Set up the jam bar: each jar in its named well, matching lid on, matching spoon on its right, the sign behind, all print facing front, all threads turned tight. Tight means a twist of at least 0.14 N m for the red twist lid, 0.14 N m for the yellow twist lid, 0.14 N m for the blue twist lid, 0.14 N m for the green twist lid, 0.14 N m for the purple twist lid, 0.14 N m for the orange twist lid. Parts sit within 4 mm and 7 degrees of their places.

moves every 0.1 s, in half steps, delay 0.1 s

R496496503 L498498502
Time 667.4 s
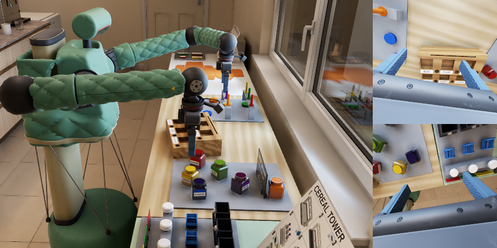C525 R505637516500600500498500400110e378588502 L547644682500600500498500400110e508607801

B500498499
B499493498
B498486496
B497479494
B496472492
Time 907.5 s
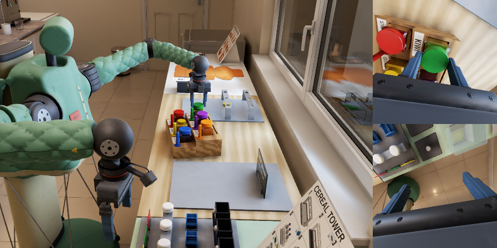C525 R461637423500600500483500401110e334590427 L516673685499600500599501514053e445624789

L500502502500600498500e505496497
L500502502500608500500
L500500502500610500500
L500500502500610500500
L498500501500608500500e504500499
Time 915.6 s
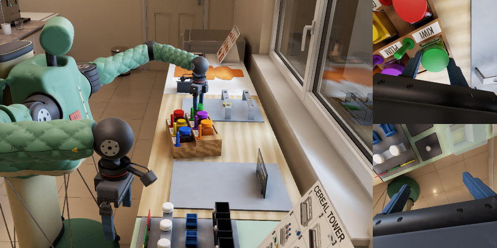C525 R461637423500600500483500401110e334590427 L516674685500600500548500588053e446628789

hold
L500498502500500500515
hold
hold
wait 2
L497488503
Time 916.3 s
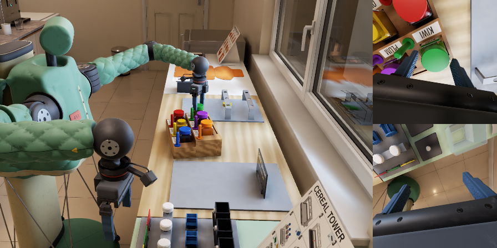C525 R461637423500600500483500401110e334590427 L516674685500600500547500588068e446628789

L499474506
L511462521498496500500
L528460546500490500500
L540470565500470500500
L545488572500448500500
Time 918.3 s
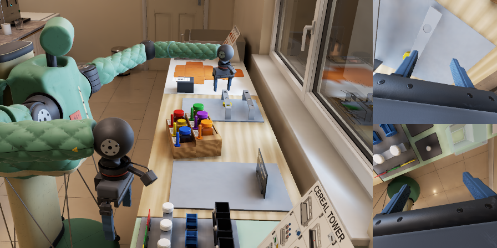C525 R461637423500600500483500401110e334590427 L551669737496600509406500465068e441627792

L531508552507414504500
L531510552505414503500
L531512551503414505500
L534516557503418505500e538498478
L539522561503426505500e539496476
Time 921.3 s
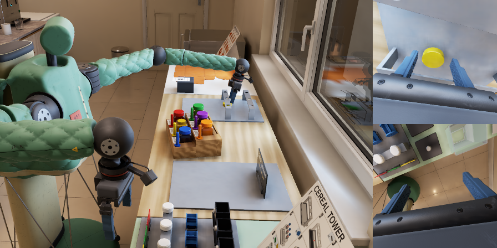C525 R461637423500600500483500401110e334590427 L567698769479598501498500400068e454633785

L484520500
L490514500
L494508501
L498502500
hold
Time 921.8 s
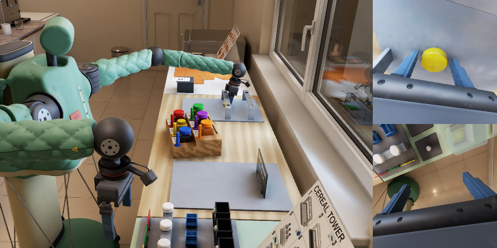C525 R461637423500600500483500401110e334590427 L564704769479598501499500400068e451635786

L498498500500500500474
hold
hold
hold
L500496500
L504494501
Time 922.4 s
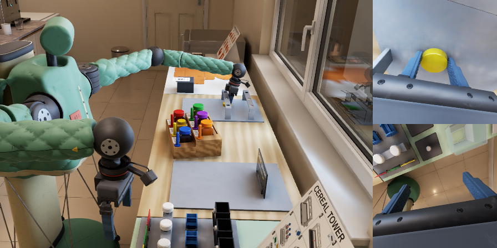C525 R461637423500600500483500401110e334590427 L564704769479598501499500400053e451635786

L515492499
L527494498
L535496498
L535498500
L529498499
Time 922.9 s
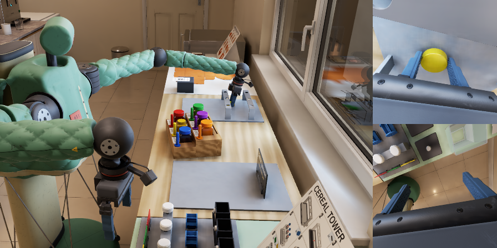C525 R461637423500600500483500401110e334590427 L570703769479598500499500400053e456636783

L518498500
L510498500500500500513
hold
hold
L498496500
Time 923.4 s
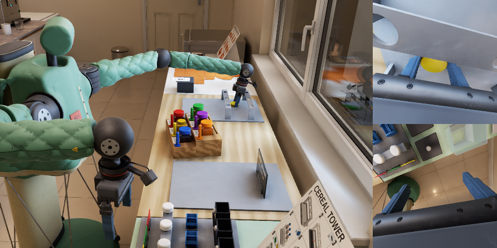C525 R461637423500600500483500401110e334590427 L575704769478598500499500400063e461636779

L498496500501500496500
L496496499499500485500
L494498501500500475500e465496527
L491500502498500473500
L494500501500500475500
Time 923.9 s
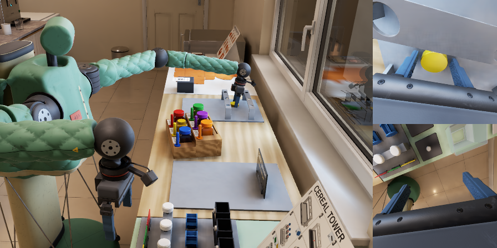C525 R461637423500600500483500401110e334590427 L574704769488599501499500400066e456636783

L496500499499500485500
hold
hold
hold
hold
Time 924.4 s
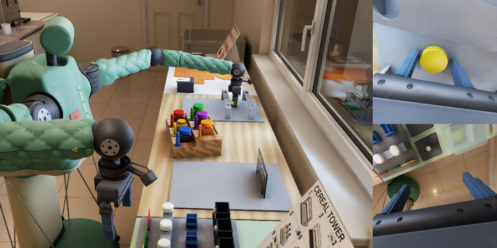C525 R461637423500600500483500401110e334590427 L574704769500600500498500400066e450636787

hold
L498496501
L498496501
hold
hold
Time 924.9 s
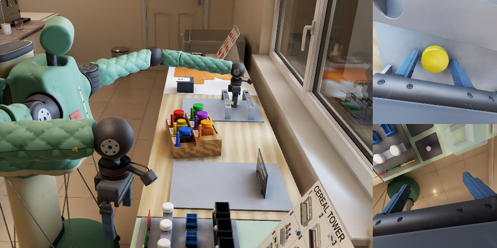C525 R461637423500600500483500401110e334590427 L574704769499600500499500400066e449636787

hold
L498498500500500500476
hold
hold
L498496500
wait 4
L498494500
L498482500
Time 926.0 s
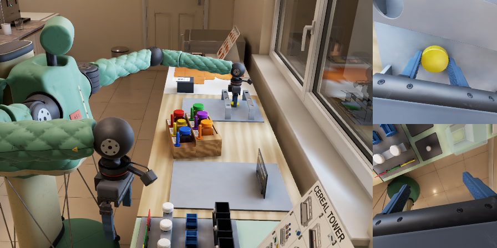C525 R461637423500600500483500401110e334590427 L574704769499600500499500400053e449636787

L498462500
L498430500
L495404497
L483392477e498474500
L468396453500498500500e491472504
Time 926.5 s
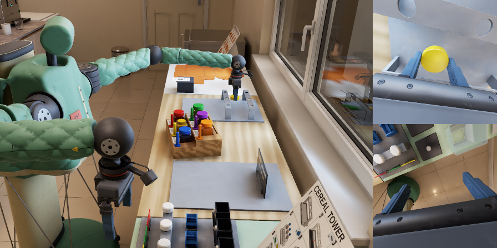C525 R461637423500600500483500401110e334590427 L573690769500600500499500400053e448633788

L451410431500492500500
L438434415500484500500
L434452406500472502500
L430464403500462502500
L432472404498456501500e491490504
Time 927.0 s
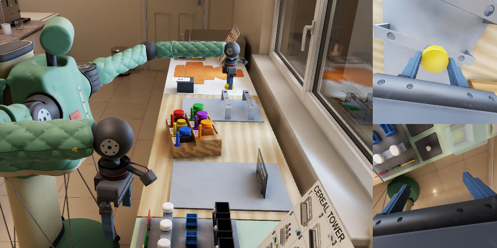C525 R461637423500600500483500401110e334590427 L560669749500600501511501401053e442628792

L434476404498452501500
L432480406498450500500
L432486406498450500500
L432488406498450501500
L432488404500450502500
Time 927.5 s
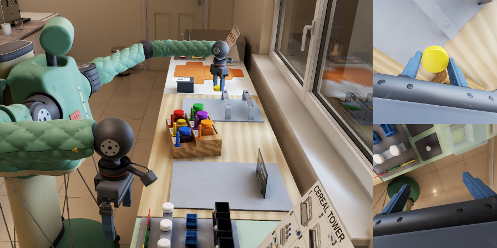C525 R461637423500600500483500401110e334590427 L542663724501600500553500415053e438627793

L434488406500450502500e519488490
L432488404498450501500
L434488406498450500500
L434490406498450500500
L430492405498450501500
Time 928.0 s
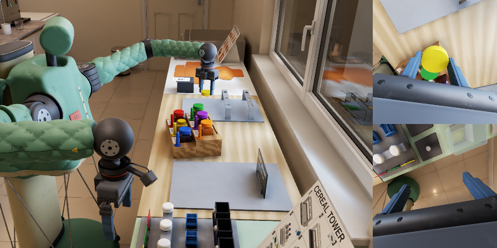C525 R461637423500600500483500401110e334590427 L524660698500600501586500449053e442625791

L432494406498452501500e543486473
L430500403498458501500e549480466
L430508403500466500500e553482465
L429524401500476500500e561490459
L435540409498486501500e562500453
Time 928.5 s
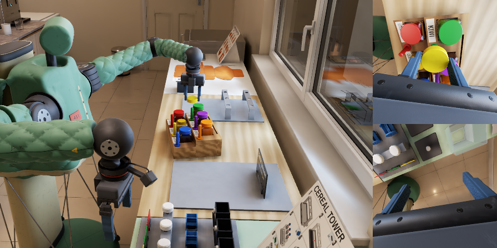C525 R461637423500600500483500401110e334590427 L506660671500600500599500488053e453621784

L452556435498494501500e547510466
L471564464e529518480
L488552489
L496534499
L498514501
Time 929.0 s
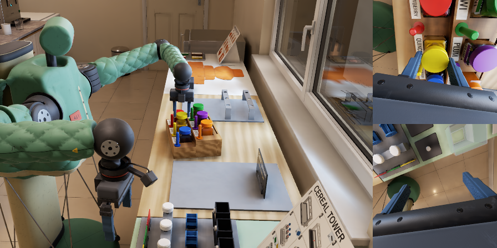C525 R461637423500600500483500401110e334590427 L495674656500600500600500494053e462623778

hold
hold
hold
hold
hold
L501498504
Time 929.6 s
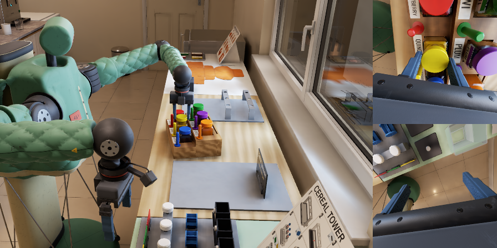C525 R461637422500600500483500401110e334590427 L495676656500600500600500494053e462624778

L501500504
hold
hold
L500498502
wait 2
L497502503
L495504503
